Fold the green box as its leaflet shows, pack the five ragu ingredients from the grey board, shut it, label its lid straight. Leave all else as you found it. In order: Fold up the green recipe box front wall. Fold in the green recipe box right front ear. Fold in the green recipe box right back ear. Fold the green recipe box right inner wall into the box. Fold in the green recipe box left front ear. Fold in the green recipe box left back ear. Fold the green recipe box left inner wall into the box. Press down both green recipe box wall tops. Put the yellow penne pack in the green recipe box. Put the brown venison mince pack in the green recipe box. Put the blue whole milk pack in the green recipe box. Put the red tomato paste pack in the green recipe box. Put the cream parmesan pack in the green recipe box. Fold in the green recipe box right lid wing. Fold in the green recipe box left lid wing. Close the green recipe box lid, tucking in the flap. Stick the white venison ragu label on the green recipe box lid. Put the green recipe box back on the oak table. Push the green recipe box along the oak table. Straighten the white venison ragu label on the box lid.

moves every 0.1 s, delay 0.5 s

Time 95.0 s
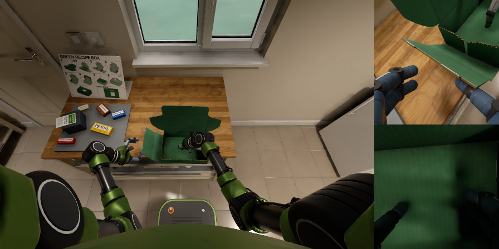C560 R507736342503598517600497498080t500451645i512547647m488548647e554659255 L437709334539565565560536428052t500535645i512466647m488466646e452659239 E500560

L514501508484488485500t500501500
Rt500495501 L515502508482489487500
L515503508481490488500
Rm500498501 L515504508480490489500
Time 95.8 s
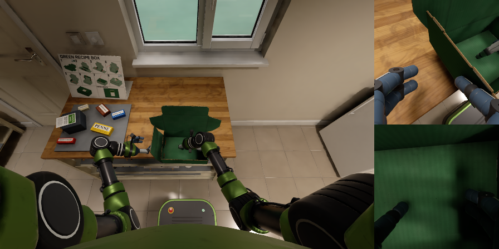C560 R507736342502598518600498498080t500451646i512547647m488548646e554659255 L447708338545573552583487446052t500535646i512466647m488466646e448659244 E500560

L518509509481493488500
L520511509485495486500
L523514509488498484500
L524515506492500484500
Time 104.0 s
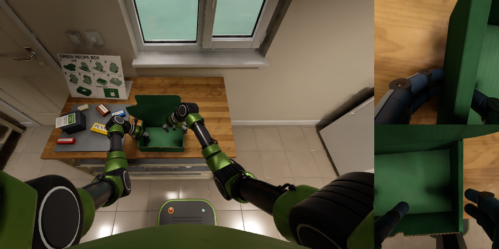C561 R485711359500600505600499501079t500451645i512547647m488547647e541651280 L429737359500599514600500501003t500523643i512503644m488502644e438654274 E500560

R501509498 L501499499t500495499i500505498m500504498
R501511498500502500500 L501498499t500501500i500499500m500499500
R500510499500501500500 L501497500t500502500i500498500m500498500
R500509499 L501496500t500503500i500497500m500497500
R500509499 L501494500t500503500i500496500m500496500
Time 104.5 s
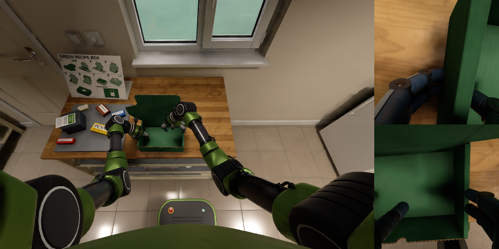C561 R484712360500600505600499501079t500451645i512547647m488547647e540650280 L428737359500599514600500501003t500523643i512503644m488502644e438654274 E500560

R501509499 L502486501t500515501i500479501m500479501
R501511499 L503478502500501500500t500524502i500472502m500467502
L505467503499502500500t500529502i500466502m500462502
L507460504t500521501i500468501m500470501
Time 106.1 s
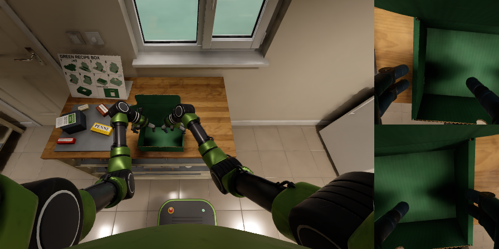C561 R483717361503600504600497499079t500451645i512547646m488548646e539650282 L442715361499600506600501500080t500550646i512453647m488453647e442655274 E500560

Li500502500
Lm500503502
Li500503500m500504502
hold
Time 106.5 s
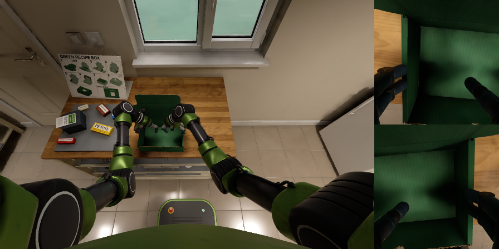C560 R483717362503600505600497499079t500451645i512547647m488548646e539650283 L443718362498600505600502500081t500549645i512451646m488450645e442654275 E500560

Li500503501m500504503
Li500504501m500505503
Rm500499502 L501507499
L501501499m500505503
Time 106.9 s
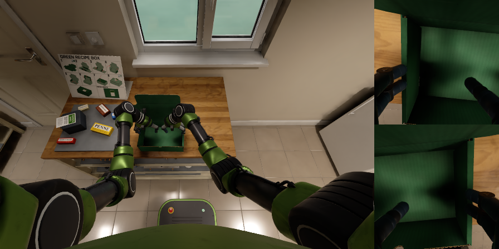C560 R483717362503600505600497499079t500451645i512547647m488547647e539650284 L443718362496600505600504500081t500549645i512451646m488451645e442654276 E500560

L503498499
L504498499i500504500m500505502
L505501499
L504505499m500506501
L504510499i500504500
L503514499m500508500
L503515499
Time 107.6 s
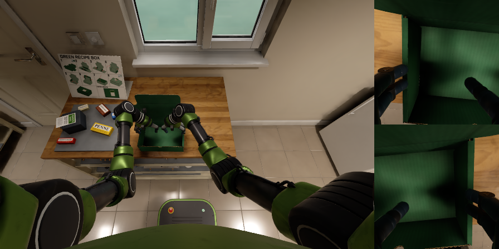C561 R484717361503600504600497499079t500451645i512547647m488548646e539650283 L444717362497600504600503500081t500549645i512452647m488451648e443654275 E500560

L502515499m500510500
Li500506501
Lm500512500
Li500507502
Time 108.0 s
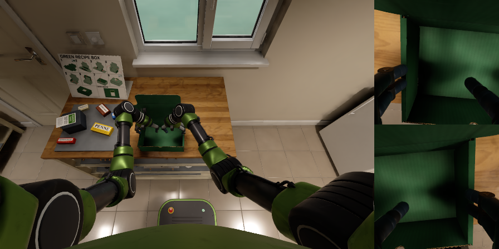C560 R484717361503600505600497499079t500451645i512547647m488548647e539650283 L444717362498600505600502500082t500549645i512451647m488449648e443654275 E500560

Li500507502m500513501
Li500507502m500514501
Li500508502
L502511498m500515501
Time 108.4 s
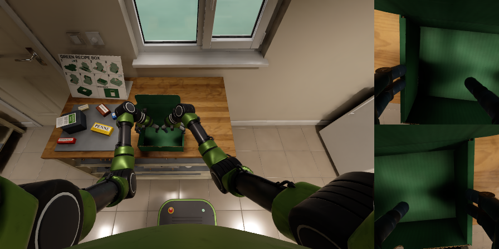C560 R483717362502600505600498500079t500451645i512547647m488547647e539650284 L444718363495600505600505501082t500549645i512450645m488449646e443655275 E500560

L502503496i500508503
Rm500499501 L502495493i500509503m500516501
L503492493m500517500
L504492494
Rm500496502 L503496497i500503500
L501500499i500496499m500496500
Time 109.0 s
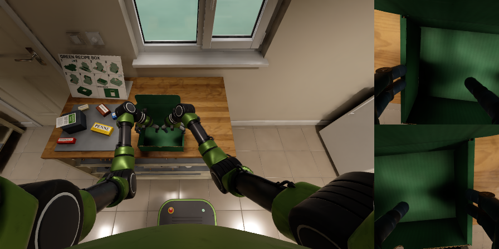C560 R483717362503600505600497500079t500451645i512547647m488548647e539650284 L444717362495600506600505500082t500549645i512451646m488449647e443655275 E500560

Rm500496502 L500505500i500494498m500489500
Rm500496502 L500508500m500488500
L501510500
Rm500495502 L501510500i500498500
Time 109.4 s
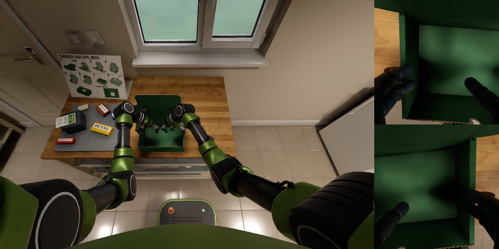C561 R484717361503600504600497499080t500451645i512547647m488549646e539650282 L445715360499600505600501500070t500549645i512459648m488465647e443655272 E500560

L501512499
L500513499m500495500
L499511499i500496500m500494500
Rm500496502 Li500495500m500493500
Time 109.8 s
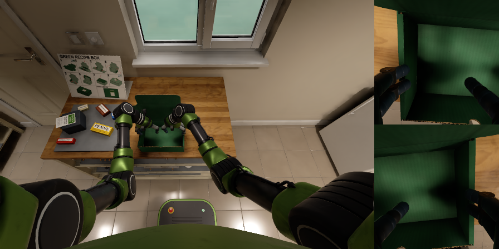C561 R484717361503600504600497499080t500451645i512547647m488549646e539650282 L445717360499600505600501500077t500549645i512454646m488456647e443655272 E500560

L497506499i500494500m500491500
Li500493500m500490500
Li500492500m500489500
Li500491500
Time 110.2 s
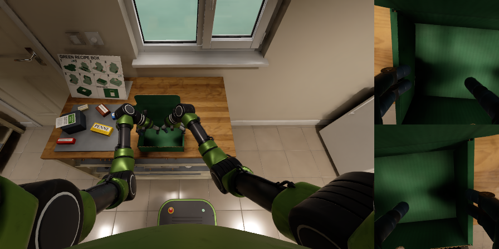C561 R483717361503600505600497499079t500451645i512547647m488547646e538650283 L445719360499600505600501500075t500549645i512456647m488457646e442655273 E500560

Rm500497502 Li500491500m500488500
Rm500498502 Li500491500m500487500
R501506498 L497500499i500490499m500487499
R501500498m500499502 L498493499m500487499
R501494498m500500502 L497486501i500491499m500487499
R501489497m500502502 L496478504
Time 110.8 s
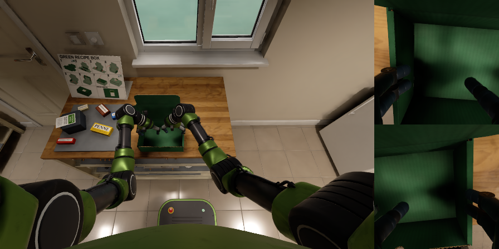C561 R483717361503600504600497499078t500451645i512547647m488546646e538650283 L445720360499600505600501500076t500549645i512455647m488456647e442655273 E500560

R501486497m500504501 L495478504i500498500m500492499
R501487497m500503499 L495482502i500504500m500500499
R501491498m500502498 L496489500i500506500m500507500
Lm500509500
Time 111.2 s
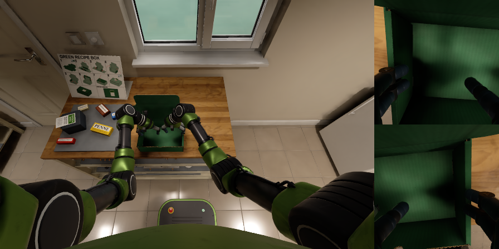C561 R484716360502600504600498500077t500451645i512547647m488543648e539650281 L446718359499600505600501500083t500549645i512449646m488450647e443655272 E500560

L499498500m500507501
hold
hold
hold
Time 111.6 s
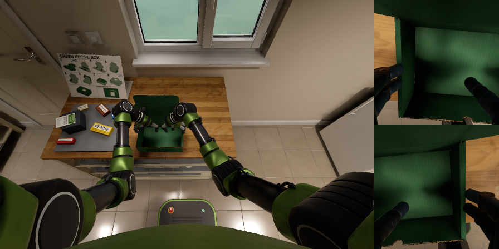C561 R484712360500600505600500500079t500451645i512547647m488547648e540651280 L444713360500600505600500500085t500549645i512449646m488445646e443655272 E500560

hold
hold
L501499498
L502499497
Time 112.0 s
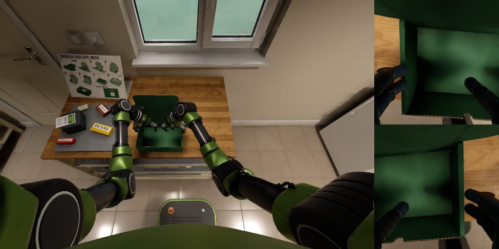C561 R484712360500600505600500500079t500451645i512547647m488548647e541651280 L444712361500600505600500500080t500549645i512451646m488452647e442655273 E500560

R501500499
hold
L501499498
hold
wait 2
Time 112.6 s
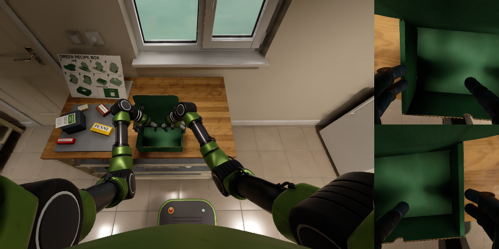C561 R484712360500600505600500500079t500451645i512547647m488548647e541651280 L444712360500600505600500500080t500549645i512452646m488452647e443655272 E500560

R498504499 L498503499
R496509499500499500500 L496507498500499500500
R496512499 L495509498
R498512499 L497510498
R500512499 L499509499
R500511499 L501509499
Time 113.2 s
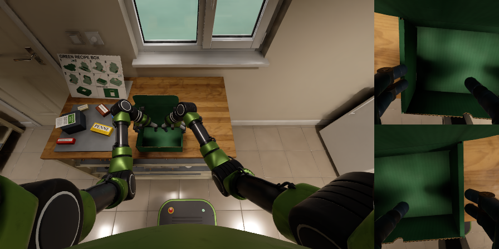C561 R484713360500600505600500500079t500451645i512547647m488548647e540651280 L444712360500600505600500500080t500549645i512452646m488452647e443655272 E500560

R501508499 L501508499
R501507498 L501509499
Rm500498500 L501511499
L501513499
